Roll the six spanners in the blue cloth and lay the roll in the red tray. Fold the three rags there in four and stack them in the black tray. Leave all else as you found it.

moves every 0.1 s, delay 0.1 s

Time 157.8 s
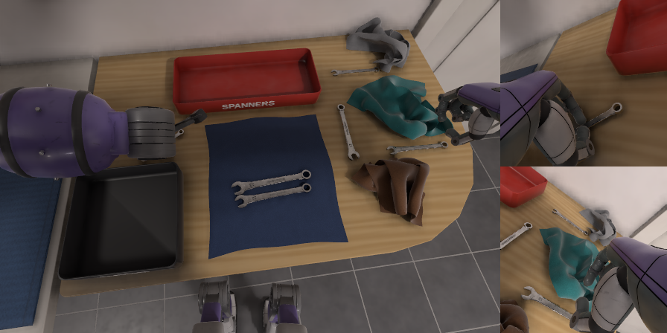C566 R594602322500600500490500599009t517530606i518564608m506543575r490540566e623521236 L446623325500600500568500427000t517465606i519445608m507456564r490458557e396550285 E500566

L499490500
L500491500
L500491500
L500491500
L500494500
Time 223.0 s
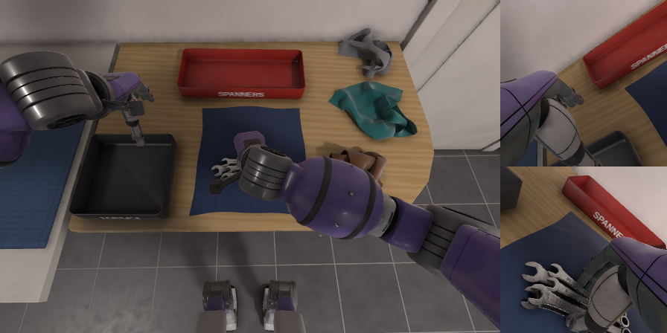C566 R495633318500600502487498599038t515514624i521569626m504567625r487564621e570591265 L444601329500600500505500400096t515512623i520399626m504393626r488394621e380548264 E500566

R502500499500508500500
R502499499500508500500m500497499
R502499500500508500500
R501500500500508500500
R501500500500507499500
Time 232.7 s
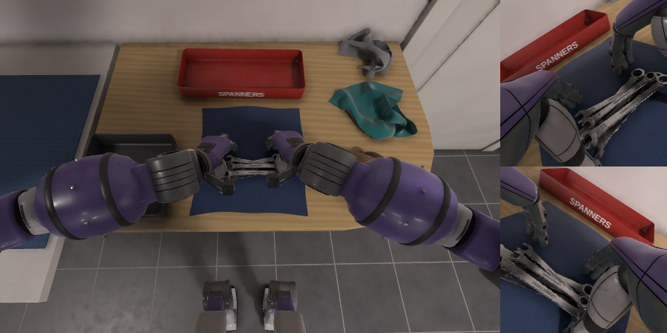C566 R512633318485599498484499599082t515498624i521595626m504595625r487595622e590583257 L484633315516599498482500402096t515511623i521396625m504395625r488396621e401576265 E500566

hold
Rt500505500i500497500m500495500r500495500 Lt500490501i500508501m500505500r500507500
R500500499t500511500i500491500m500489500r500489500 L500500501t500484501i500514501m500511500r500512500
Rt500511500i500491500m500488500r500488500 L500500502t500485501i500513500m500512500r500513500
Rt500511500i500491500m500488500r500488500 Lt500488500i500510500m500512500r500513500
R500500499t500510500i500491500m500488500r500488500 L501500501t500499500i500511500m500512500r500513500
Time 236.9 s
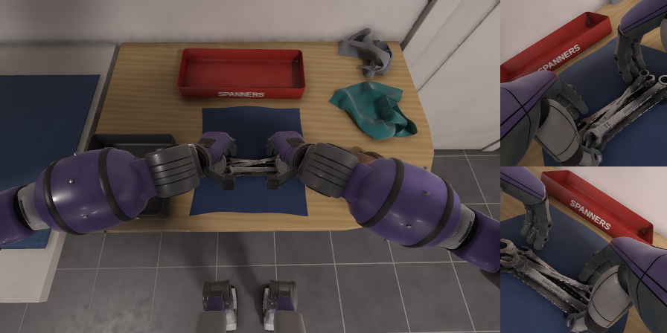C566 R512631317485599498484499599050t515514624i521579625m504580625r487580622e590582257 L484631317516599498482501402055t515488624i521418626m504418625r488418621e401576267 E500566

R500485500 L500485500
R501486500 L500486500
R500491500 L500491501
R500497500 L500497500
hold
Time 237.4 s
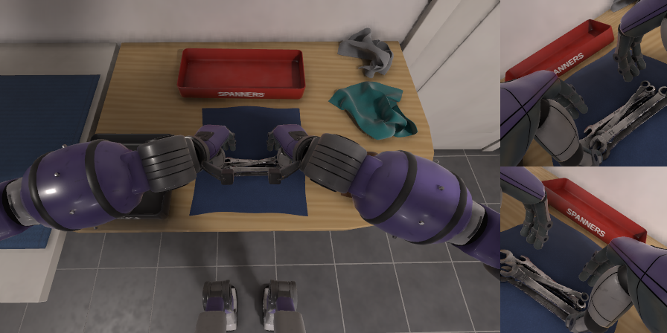C566 R512625317485599498484499599050t515514624i521579625m504580625r487580622e591581258 L484625317516599498482501402056t515489624i521418626m504418625r488417621e400574268 E500566

hold
R504500492500501500500t500504500i500497500m500497500r500496500e506496496 L496500493500498501500t500496500i500503500m500503500r500503500e496498497
R509501482500503500500t500506500i500491500m500491500r500495500e510496489 L491501484501497501500t500490500i500509500m500509500r500509500e492498491
R512502472501505499500i500493500m500490500r500495500 L487502474501495502500t500488500i500512500m500512500r500512500e490499483
R512503466501506498500t500504500i500496500m500495500r500495500 L487503468501494502500t500496500i500502500m500501500r500506500e491502479
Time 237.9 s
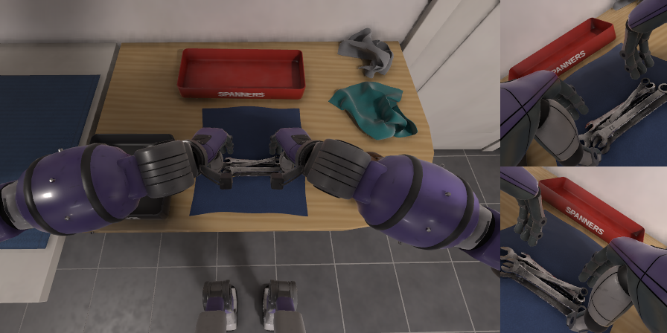C566 R515625312485599499487499599040t515518624i521574625m504574625r487576622e594580253 L481625312515599499485501401043t515482624i521424626m504424625r488424621e397574264 E500566

R508505466501505498500t500504500i500497500m500497500r500495500 L490506467501495502500t500501500i500502500m500501500r500501500e494504479
R504510467500504498500 L494510467500496502500t500498500i500503500m500503500r500502500e497506480
R500513474t500499500i500501500m499500500 L497513474
R499514483t500504500i500498500m500498500 L499513483t500499500i500502500m500501500
R499510491t500502500i500499500m500500501 L499510491500500500500t500495499i500504499m500501499
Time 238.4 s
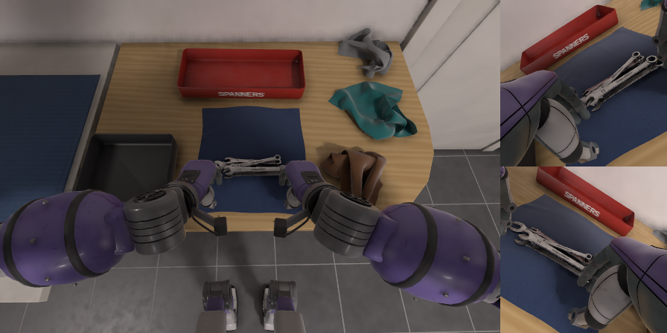C566 R517630296488599501494498600033t515521624i521571625m504570625r487570622e596581243 L477629297512599501492502400032t515477624i521430626m504430625r488430621e395576255 E500566

Rt500503500m500499500 Lt500498500i500500499m500501500
Rm500501500 Lt500497500i500502500
R500500500 Lt501494499i500503500m500502500
Lt500501500i500499500m501500500
R500502500 L500502500m500499500
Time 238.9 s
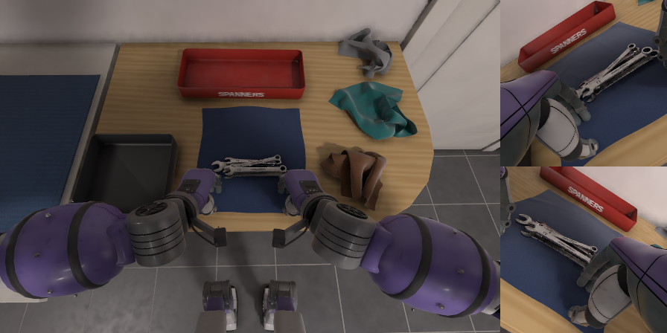C566 R517631295488599501494498600029t515525624i521569625m504569625r487570622e596581242 L477631296512599501492502400024t516472624i521434625m504431625r488430621e395576254 E500566

R500504501 L500504501m500499500
R500505501 L501505501
R500505501 L501504501
R500503501 L500503501
hold
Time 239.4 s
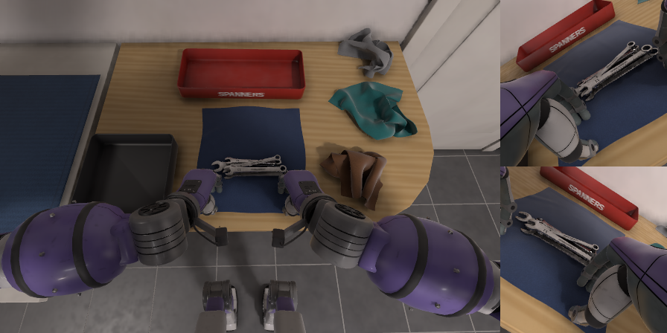C566 R517633295488599501494498600029t515525624i521569625m504570625r487570622e596582242 L477633296512599501492502400030t515476624i521431625m504430625r488430621e395577254 E500566

hold
hold
R500501500 L500501500
R500502500 L500502500
R500503500
R500503500 L501502500
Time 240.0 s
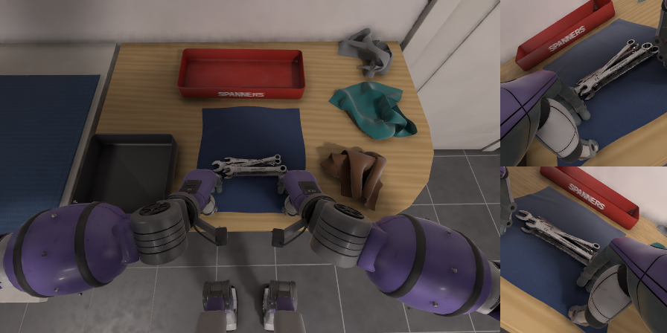C566 R517634295488599501494498600029t515525624i521569625m504570625r487570622e596582242 L477634296512599501492502400030t515476624i521431625m504430625r488430621e396577254 E500566

R500503500 L501503500
L500503500
R500503499t499500500
Lt501500500r500502500
Lt501495499i500502500m500501500r500505500
Rt500499500 Lt501490498i500505499m500502499
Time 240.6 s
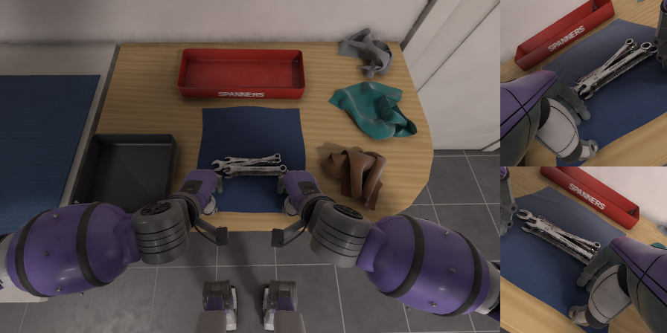C566 R517634295488599501494498600029t515525624i521569625m504569625r487570622e595582242 L477634296512599501492502400027t515473623i521432625m504431625r488433621e396577254 E500566

R500502500 Lt501488498i500506499m500503500
Lm500503500
Lt500498500i500501500r500502500
Lt500502501r500503500
Lt499504502i500499501m500501501
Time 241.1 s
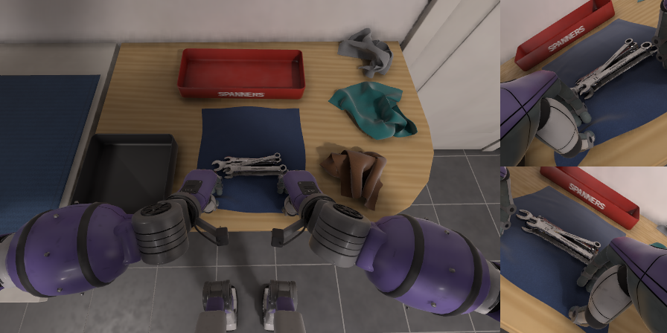C566 R517634295488599501494498600030t515524624i521569625m504569625r487570622e595582242 L477634296512599501492502400016t516465623i521437624m504433624r488437621e396577254 E500566

Rr500499500 Lt499504501r500502500
Rt500504500i500496500m500496500r500494500 Lt500498500i500502500m500503501r500502500
Lt500494499i500504499m500504500
R500503499t500504500i500496500m500495500r500494500 Li500504499
Rt500504500i500496500m500496500r500494500 Lt500495498i500503499m500504499r500502500
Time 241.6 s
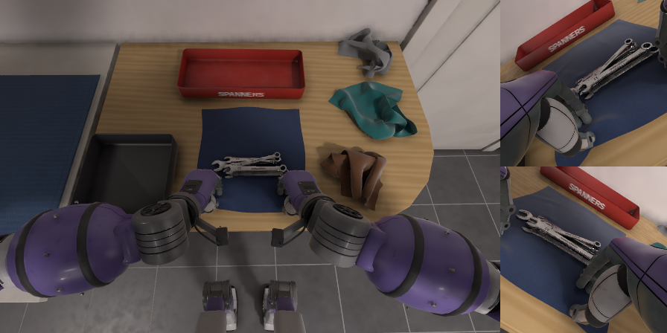C566 R517634295487599501494498600023t515527624i521565625m504566625r487564622e595582242 L477634296512599501492502400010t516462623i521439624m504436624r488439621e396577254 E500566

Rt500504500i500496500m500496500r500494500 L500503499t500497499i500503500
Rt500504500i500495500m500496500r500494500 Lm500503500r500502500
Rt500504500i500495500m500496500r500494500
Rt500504500i500495500m500496500r500494500 Lt500499500i499501500r500501500
Rt500504500i500495500m500496500r500494500 Lt500498500i499501500m500502501r500501500
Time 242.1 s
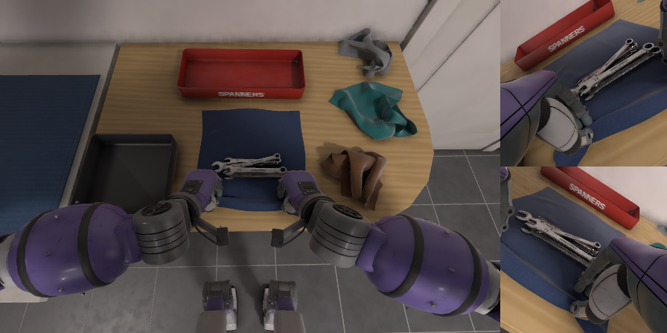C566 R517634295487599501494498600012t515532624i521558625m504561625r487554622e595582242 L477634297512599501492502400004t516459622i521442624m504439624r488442621e396577254 E500566

R501502500t500505500i500495500m500496500r500494500 Li500502500r500502500
Rt499505500i500495500m500496500r500495499 Lm500502500
Rt499505500i500494500m500496501 Lt500498499i500502499m500502500r500502500
R500503499t500505500i500494499m500496500 Li500502499
Rt500506500i500494498m500495500
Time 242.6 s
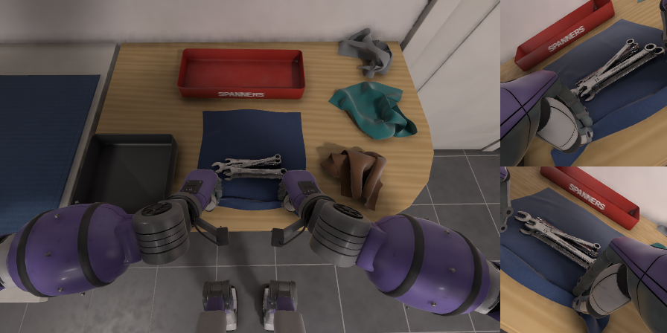C566 R517634296487599502494498600000t515538625i521551626m504554625r487547621e595582242 L477634296512599501492502400000t516458621i521443624m504442624r488445621e396577254 E500566

Rt500507500m500495500 L499503499t500498500
Rt500508499m500495500
R501503499t501502499m500497500
Rt501507497m500498498 Li500503499m500501500r500501500
Rt501512496i499496499m500497498 Lt500497499
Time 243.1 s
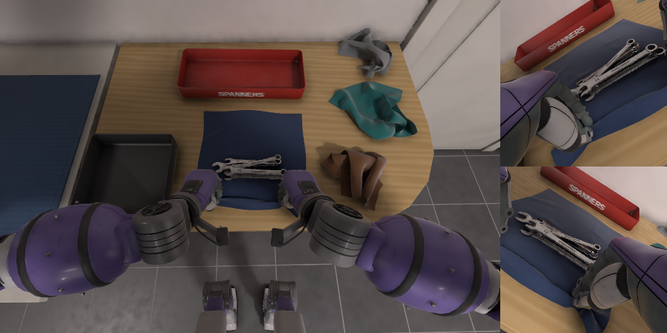C566 R517634296487599501493498600000t515541625i521549625m504552626r487547621e595582242 L477634297512599501492502400000t516458622i521443624m504442624r488445621e396577253 E500566

Rt501514495i499494498m500497498
R501502499
hold
R501503499
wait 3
R501503499
hold
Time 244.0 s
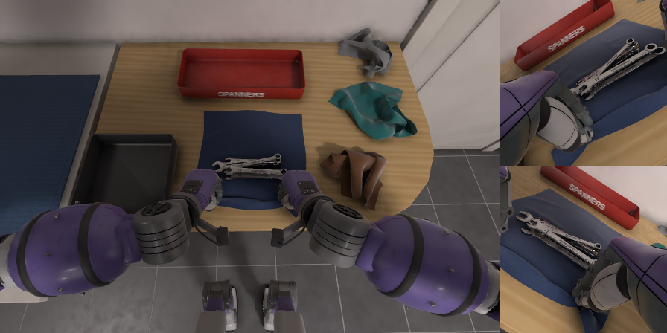C566 R517634295487599501493498600000t514544624i521550626m504552625r487547621e595582242 L477634297512599501492502400000t516458622i521443624m504442623r488446621e396577254 E500566

hold
hold
hold
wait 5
R501500500499500500500t502513495i499492496m500496498 L500500499t500495498i499504499m500502500
R501497501498500500500t503520492i498488495m501494498 L500496500498499500500t501488495i499508497m500504499
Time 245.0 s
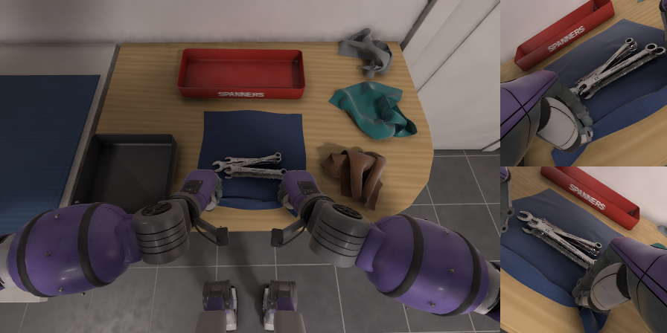C566 R517634295487599501493498600000t514544624i522550626m504552625r487547621e595582242 L477634296512599501492502400000t516458622i521443624m504442624r488446621e396577253 E500566

R501492503498500500500t504522490i498486494m501493497 L499491503497499500500t502486494i499509497
R500487505497500500500 L500487506496500500500t502486494i500510496m500503499
R500486507496500500500 L500486508496500500500
R499486509495500500500 L500487509495500500500t502486494m500503499r500501500
R500488511494500500500 L500489510495500500500i499511496
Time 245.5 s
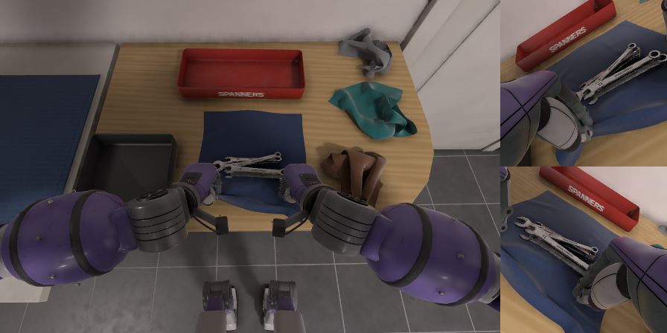C566 R517629297487599496494503600000t513547623i521551626m504551625r487547621e595582246 L477629299512599496493496400000t516457622i521443624m504445623r488446621e396576258 E500566

R500490511494500499500 L500490511495500500500
R500491512494500500500t503512495i499490496m500496498r500503500 L500490512494500500500t502486494
R500492513494500500500 L500492513494500500500
R500493515494500500500t503510496i499491496m500497498 L500493515494500500500
R500494515494500500500t502504498i500495498m500499499 L500494515494500500500r500501500
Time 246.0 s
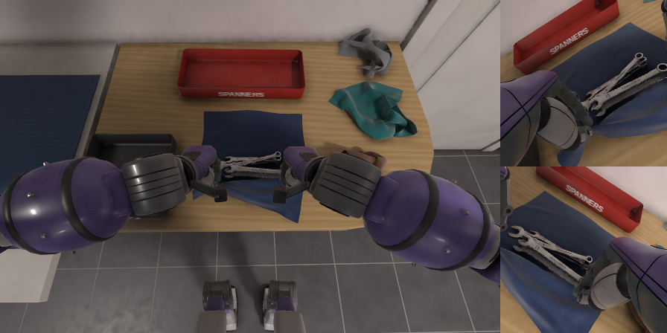C566 R517624303488598485494514599000t513547623i521552626m504551625r487550621e593581255 L477624304512598485493486401000t516456622i521443624m504446623r488447621e397574265 E500566

R500495513495500500500t501499500i500498499m499500500 L500495513495500500500
R500497509497500500500t501500499 L500497510496500500500
R500499505
R500500502m501499500
L500500500
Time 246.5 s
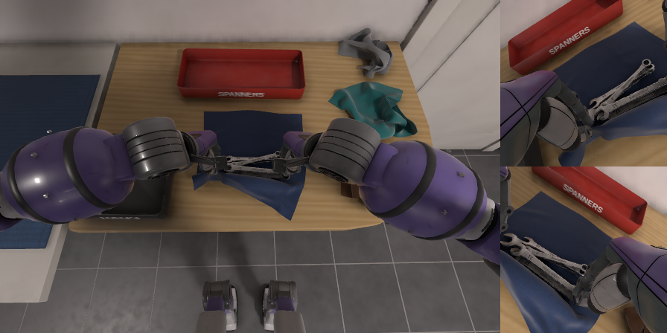C566 R517622308487597479494520598000t513544623i522552626m503551625r487550621e591581259 L477622309512597478493479402000t516456622i521443624m504446623r488448621e398573268 E500566

hold
hold
hold
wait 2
R500500497501503499500t501499500i500501500m500502500r500503501
R500501494503506499500t500489501i501510502m500510501r500510501
